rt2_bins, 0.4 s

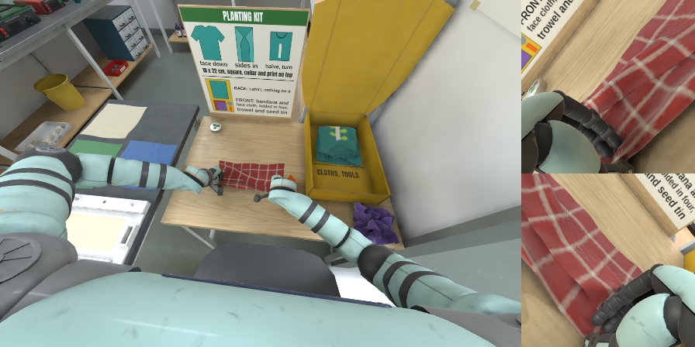R 414 -7 793, -1 0 -100, 100 6 -1, 8, tips 13 28 105, 18 48 105, 4 49 105. L 426 226 793, 0 0 -100, -100 9 0, 15, tips 13 -25 105, 18 -53 105, 4 -53 105. Base. Head 7 55. Camera 87 9 1442, 52 7 -85, 12 -99 -1

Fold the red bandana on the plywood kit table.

0 131 128 128 128 128 128 255 128 132 128 128 124 128 128 123 128 130 128 128 128 128 128 255 128 124 128 128 133 128 128 133 128 128 128 128 128 128
